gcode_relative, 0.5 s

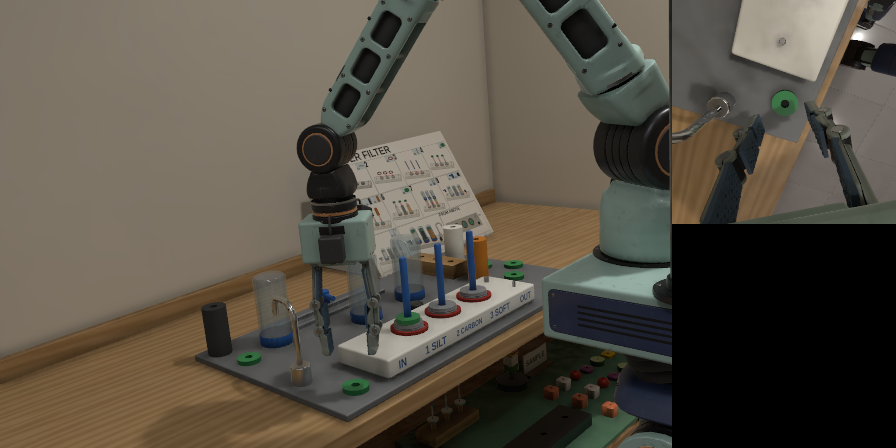R 346 279 952, 0 0 -100, -83 -56 0, 54. Base. Camera -394 953 1353, 72 -66 -22, -69 -72 -11

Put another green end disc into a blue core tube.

G91 G1 X-0.7 Y-0.9 Z-38.5
